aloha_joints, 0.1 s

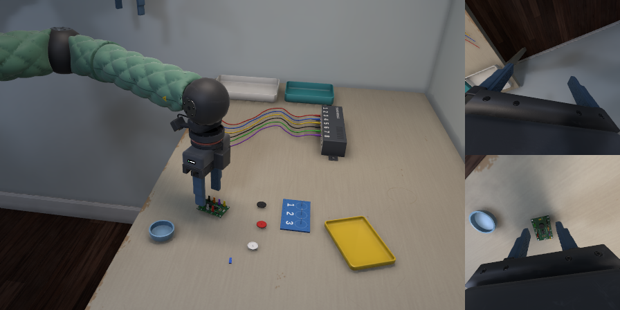R joints 83 -10 88 101 -82 -92 -16, 645 -688 42, 0 0 -100, 96 27 0, 52. L joints 100 14 -85 69 -84 100 -124, 914 -49 280, 0 0 -100, 0 100 0, 110. Torso joints 546. Camera 162 -1219 569, 62 59 -52, 69 -72 1
[1.738, 0.247, -1.484, 1.210, -1.472, 1.741, -2.163, 1.00, 1.442, -0.172, 1.541, 1.765, -1.436, -1.601, -0.287, 0.47, 0.546]

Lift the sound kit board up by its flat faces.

[1.738, 0.247, -1.484, 1.209, -1.472, 1.741, -2.163, 1.00, 1.437, -0.172, 1.545, 1.766, -1.430, -1.598, -0.288, 0.47, 0.546]
